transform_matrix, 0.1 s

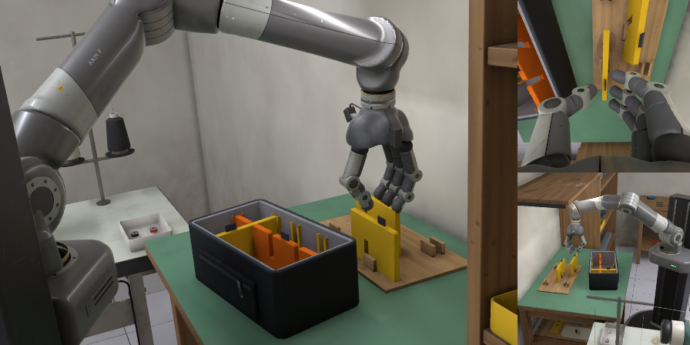R 394 -516 163, 10 3 -99, 48 -88 2, 21, tips 0 -24 175, 30 21 178, 0 21 178, -30 21 178. Base. Camera -679 -480 559, 94 16 -30, 14 -99 -10
matrix: 0.872 0.479 0.102 0.394 0.478 -0.878 0.031 -0.516 0.104 0.022 -0.994 0.163; gripper: 0.021; thumb: 0.000 -0.024 0.175; index: 0.030 0.021 0.178; middle: 0.000 0.021 0.178; ring: -0.030 0.021 0.178
base: 0.000 0.000 0.000

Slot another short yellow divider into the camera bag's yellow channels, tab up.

matrix: 0.863 0.496 0.090 0.394 0.493 -0.868 0.053 -0.521 0.105 -0.002 -0.994 0.159
